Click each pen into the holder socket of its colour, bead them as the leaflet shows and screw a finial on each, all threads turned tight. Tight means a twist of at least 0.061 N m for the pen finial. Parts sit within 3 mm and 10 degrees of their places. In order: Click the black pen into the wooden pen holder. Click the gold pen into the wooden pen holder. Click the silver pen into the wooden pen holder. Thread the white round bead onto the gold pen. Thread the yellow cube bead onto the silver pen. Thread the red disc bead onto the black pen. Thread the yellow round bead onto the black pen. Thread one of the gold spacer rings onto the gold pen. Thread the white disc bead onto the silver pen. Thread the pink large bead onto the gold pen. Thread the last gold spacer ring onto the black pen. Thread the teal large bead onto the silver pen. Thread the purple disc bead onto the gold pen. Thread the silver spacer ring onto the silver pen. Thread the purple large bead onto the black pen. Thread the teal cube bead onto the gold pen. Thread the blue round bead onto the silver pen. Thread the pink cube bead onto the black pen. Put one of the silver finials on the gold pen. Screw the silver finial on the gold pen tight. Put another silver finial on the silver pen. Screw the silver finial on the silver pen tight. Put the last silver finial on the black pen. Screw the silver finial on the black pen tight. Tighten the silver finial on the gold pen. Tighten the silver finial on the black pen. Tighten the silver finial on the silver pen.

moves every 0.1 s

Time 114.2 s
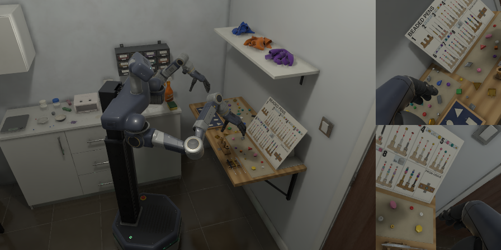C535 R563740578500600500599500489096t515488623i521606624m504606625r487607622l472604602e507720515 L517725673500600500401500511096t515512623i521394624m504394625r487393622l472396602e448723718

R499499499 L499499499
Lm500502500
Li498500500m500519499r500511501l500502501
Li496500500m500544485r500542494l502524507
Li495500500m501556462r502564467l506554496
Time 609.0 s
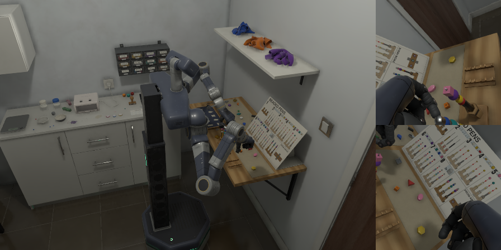C535 R573752549500600500569500573013t517527606i518566608m506543574r490540566l479539559e524756487 L560765616500600500423500564000t519464606i519442608m506455563r490457556l478458551e524704710

L498500500500502500500
hold
L498500500500499500500
hold
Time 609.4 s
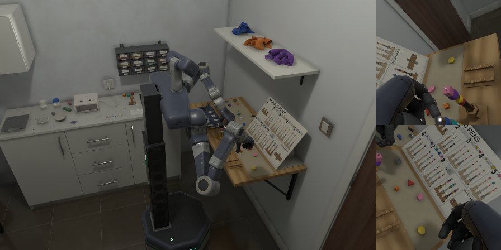C535 R573752549500600500569500573013t517527606i518566608m506543574r490540566l479539559e524756487 L560765616500600500424500565000t519464606i519442608m506455563r490457556l478458551e524704710

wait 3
Lt499491495i502511494
Lt500498499i500502499
Lt500501500i500499500
Lt500503501i499497500
L499499500t500504501i500496500
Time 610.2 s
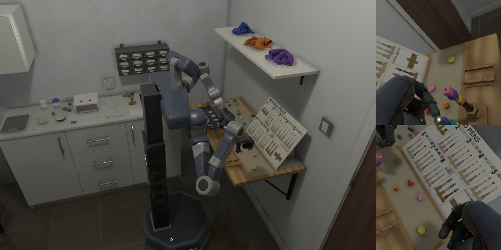C535 R573752549500600500569500573013t517527606i518566608m506543574r490540566l479539559e524756487 L559765616500600500424500564004t519466606i519439608m506455563r490457556l478458551e524704710

Lt500506501i499494500m500501502r500501501l500501501
Lt499508501i499491500m500501505r500501502l500500503
Lt499507501i499494500m500501506r500502506l500501503
Lm500500506r500501504l501502506
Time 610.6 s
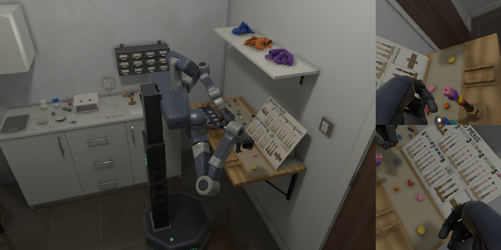C535 R573752549500600500569500573013t517527606i518566608m506543574r490540566l479539559e524756487 L560765616500600500424500564015t518474607i518431608m506456568r490459560l478459554e524704710

Lt499502499m500500506r500502506
Lm500500505r500501505l500500503
Ll500500502
Lm500500502
Lr500500501
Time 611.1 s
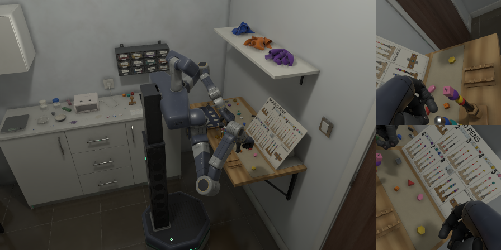C535 R573752549500600500569500573013t517527606i518566608m506543574r490540566l479539559e524756487 L560765616500600500424500564016t517475606i518431608m506456574r490460566l478461559e524704710

Ll501500501
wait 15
L499500501500498500500
L499500501500495500500
L499499500500494500500
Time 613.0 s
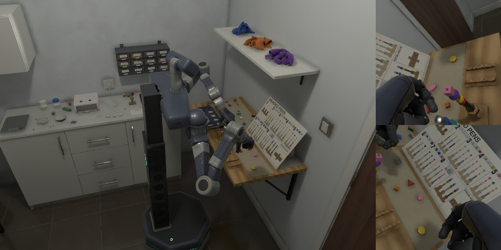C535 R573752549500600500569500573013t517527606i518566608m506543574r490540566l479539559e524756487 L560765616500600500421500562016t517475606i518431608m506456574r490460566l479461560e524704710

L499499500500495500500
L499499500500495499500
L499500501500494499500
L498500501500494500500
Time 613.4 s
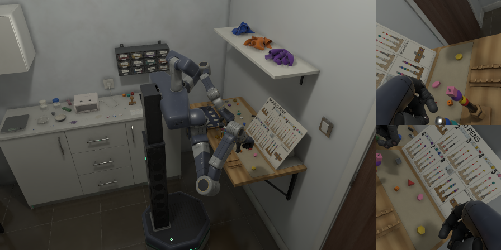C535 R573752549500600500569500573013t517527606i518566608m506543574r490540566l479539559e524756487 L560764616500600500416500555016t517475606i518431608m506456574r490460566l479461560e526703709

L498500501500494500500
L499499500500495500500
L499499500500495500500e503493495
L499500500500494500500e504494495
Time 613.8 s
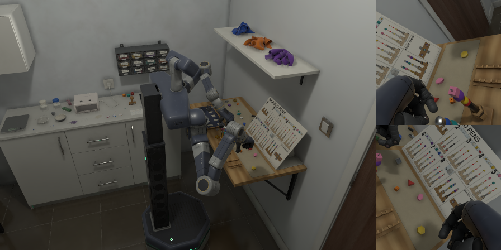C535 R573752549500600500569500573013t517527606i518566608m506543574r490540566l479539559e524756487 L560764616500600500412500547016t517475606i518431608m506456574r490460566l479461560e527702707

L498500500500494500500
hold
hold
hold
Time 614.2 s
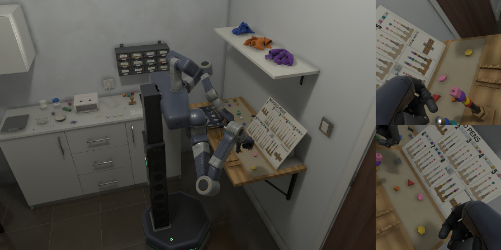C535 R573752549500600500569500573013t517527606i518566608m506543574r490540566l479539559e524756487 L560764616500600500410500543016t517475606i518431608m506456574r490460566l479461560e528701706

L499492501t500499500i500502500
L501485503t500493498i500507497m500500498r500500498l500500499
L509486513499498500500t500498499i500502499m500501500r499500500l500501500
L519492525498496500500t500493498i501507498m500500498r500500498l500500499
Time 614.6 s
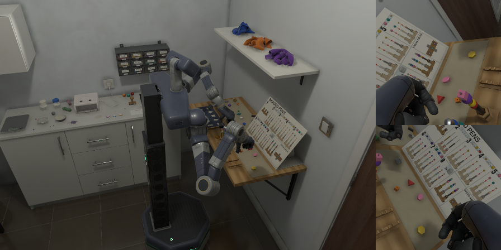C535 R573752549500600500569500573013t517527606i518566608m506543574r490540566l479539559e524756487 L562760618500600500409500542010t517471605i518436606m506456573r490460565l479461559e525700708

L526500534498495500500t500500501i500499501m500500501r500500501l500500501e475509521
L530505538497494500500t500499500i500503500m499500500r500499500l500500499e476512518
L531507540497493501500t500502502i499497502m500500502r500500501l500500501e477514518
L532507540497492501500m500500501e482514513
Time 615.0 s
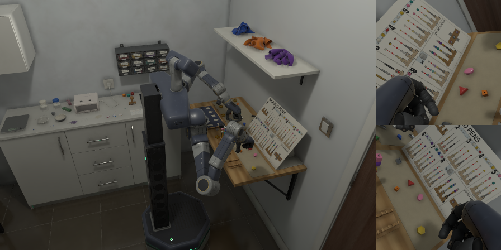C535 R573752549500600500569500573013t517527606i518566608m506543574r490540566l479539559e524756487 L575761634499600495406501533008t517470606i518437607m506457574r490460565l478461559e515705716

L532507540497492500500e485513510
L531507540496492500500t500501500e487512508
L531507539496491500500
L531507539497491500500
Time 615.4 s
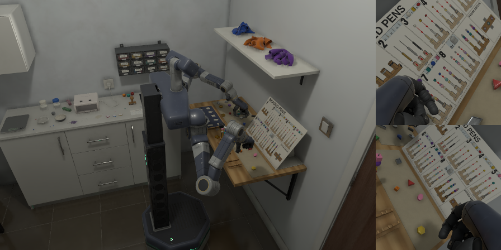C535 R573752549500600500569500573013t517527606i518566608m506543574r490540566l479539559e524756487 L589765652499599490402501521010t517471606i517435608m506457574r490460566l478461560e509711720

L532508539497491500500
L533509539496491500500e504513499
L533513536496491500500e508513497
L534516533497492500500e512516495
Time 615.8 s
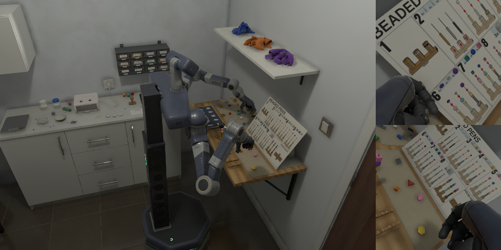C535 R573752549500600500569500573013t517527606i518566608m506543574r490540566l479539559e524756487 L604769669500599484400501507011t517471606i517435608m506457574r490460566l478461560e510717720

L535521528497492500500e516517492
L535524525497492500500
L535527522497492500500
L534529519497493499500
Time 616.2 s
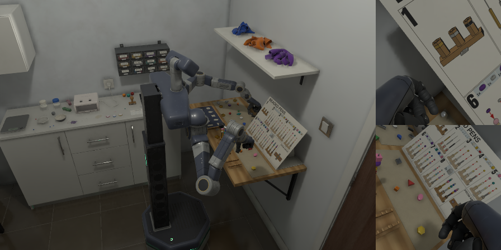C535 R573752549500600500569500573013t517527606i518566608m506543574r490540566l479539559e524756487 L620780680501598479400500496011t517471606i517435608m506457574r490460566l478461560e518726715

L530530515498494499500
L523529512499495500500e518515483
L513524506
L504518502500499499500
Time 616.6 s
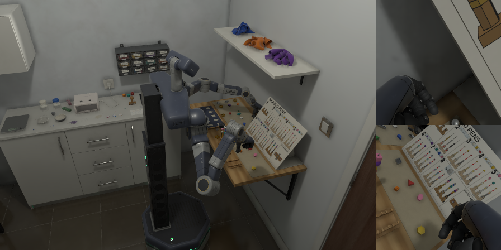C535 R573752549500600500569500573013t517527606i518566608m506543574r490540566l479539559e524756487 L630793686502597476401499489011t517471606i517435608m506457574r490460566l478461560e526733708

L500510500
L499502500
hold
hold
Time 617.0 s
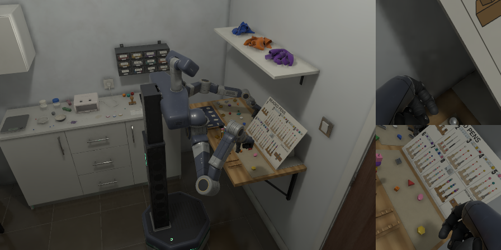C535 R573752549500600500569500573013t517527606i518566608m506543574r490540566l479539559e524756487 L631796686503597476401500489011t517471606i517435608m506457574r490460566l478461560e526735708

hold
hold
hold
L499498499
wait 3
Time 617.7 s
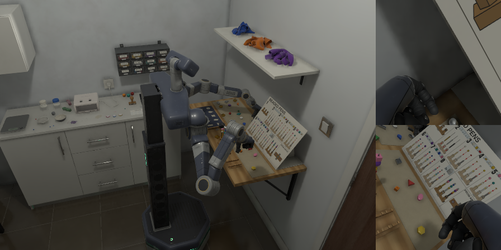C535 R573752549500600500569500573013t517527606i518566608m506543574r490540566l479539559e524756487 L631795685503597476401500489011t517471606i517435608m506457574r490460566l478461560e526735708

L499502499
L500504497
L501507495
L501510494
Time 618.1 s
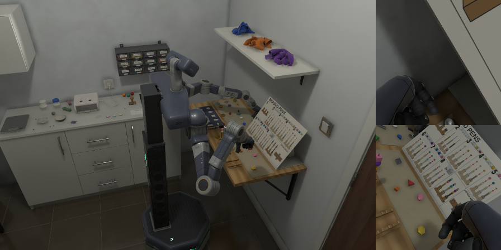C535 R573752549500600500569500573013t517527606i518566608m506543574r490540566l479539559e524756487 L631798684503597476401500489011t517471606i517435608m506457574r490460566l478461560e527736707

L501511494
L500511496
L499509497
L499506498
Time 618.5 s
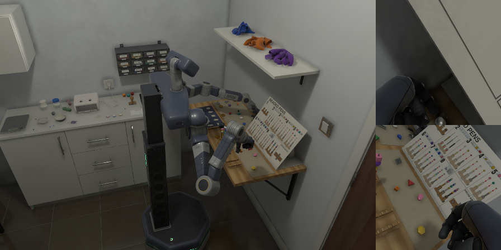C535 R573752549500600500569500573013t517527606i518566608m506543574r490540566l479539559e524756487 L632803682503597476401500489011t517471606i517435608m506457574r490460566l478461560e528739705

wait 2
L499499500
hold
Lt500496500i500505500
Lt500495500i501505500
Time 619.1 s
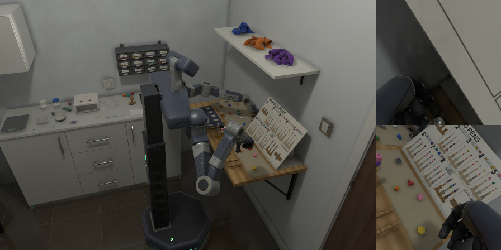C535 R573752549500600500569500573013t517527606i518566608m506543574r490540566l479539559e524756487 L632803682503597476401500489008t517470606i518437608m506457574r490460566l478461560e528739705

Li501506500
L499499500i501506500
Li500506500
Lt500499500i500506500
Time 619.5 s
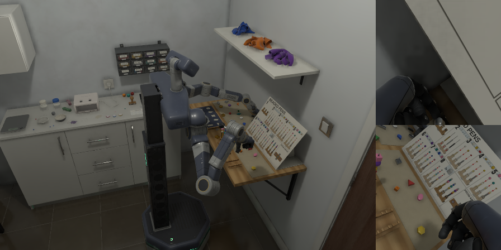C535 R573752549500600500569500573013t517527606i518566608m506543574r490540566l479539559e524756487 L632803682503597476401500489002t517467607i518443609m506457574r490460566l478461560e528739705

Lt500501499i500501498
Lt501498498i501502497m500500497r500499498l501500498
L499500500r500500497
Lt501496499i501504499m500500497l501500497
